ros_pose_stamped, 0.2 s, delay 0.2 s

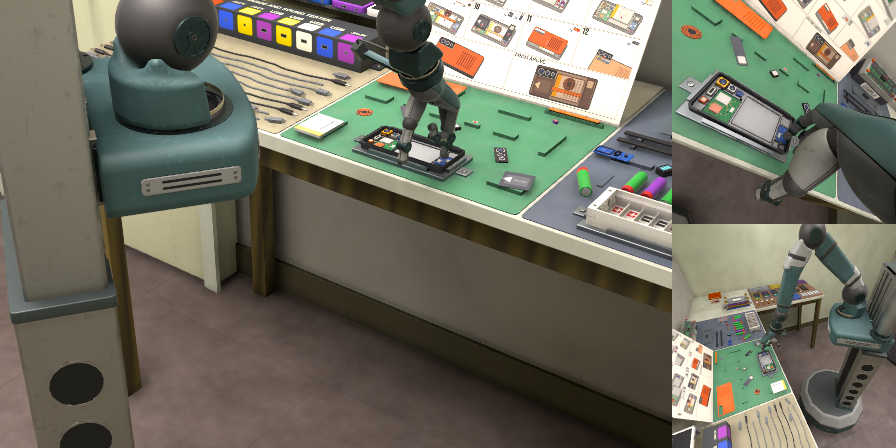R 459 178 43, -19 -8 -98, 91 37 -21, 51, tips 16 2 125, 15 92 126, 7 43 74. Base. Camera -100 -1131 767, 26 82 -51, 95 -30 0
pose: {position: {x: 0.4594, y: 0.1784, z: 0.0434}, orientation: {x: -0.555, y: -0.825, z: 0.086, w: 0.058}}
gripper: {position: 0.0506}
thumb: {thumb_x: 0.0156, thumb_y: 0.0018, thumb_z: 0.1245}
index: {index_x: 0.0153, index_y: 0.0917, index_z: 0.1258}
middle: {middle_x: 0.0066, middle_y: 0.0433, middle_z: 0.0739}
base: {forward: 0.0000, left: 0.0000, turn_left: 0.000}

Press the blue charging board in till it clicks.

pose: {position: {x: 0.4598, y: 0.1796, z: 0.0282}, orientation: {x: -0.555, y: -0.826, z: 0.086, w: 0.059}}
gripper: {position: 0.0508}
thumb: {thumb_x: 0.0154, thumb_y: 0.0016, thumb_z: 0.1245}
index: {index_x: 0.0154, index_y: 0.0916, index_z: 0.1258}
middle: {middle_x: 0.0066, middle_y: 0.0433, middle_z: 0.0740}
